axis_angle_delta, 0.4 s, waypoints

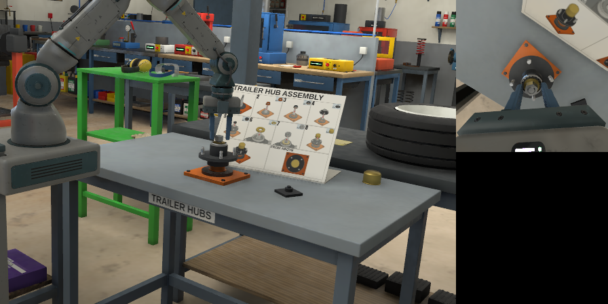R 506 -289 952, 1 0 -100, 69 -72 0, 38. Base. Camera -862 -1286 1290, 80 56 -22, 59 -81 6

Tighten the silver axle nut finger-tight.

position: 0.0 0.0 0.0; rotation: -0.01 0.01 1.00 54.0
